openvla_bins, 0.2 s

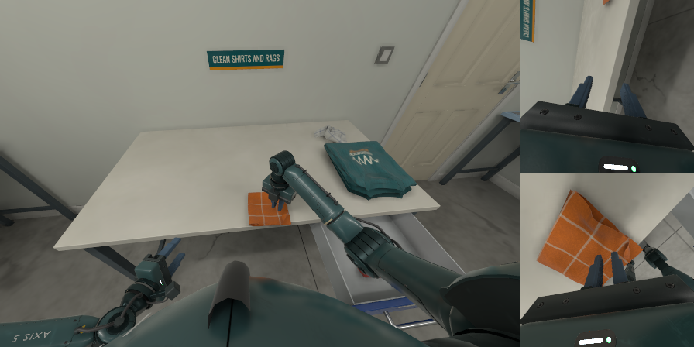R 64 123 653, 0 74 67, 83 38 -41, 16. L -253 233 534, 17 -36 92, 6 93 36, 51. Base. Head -7 43. Camera 1381, 0 -73 -68

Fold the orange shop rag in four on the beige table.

128 132 133 127 131 128 32 128 128 128 128 128 128 117 128 128 128 128 128
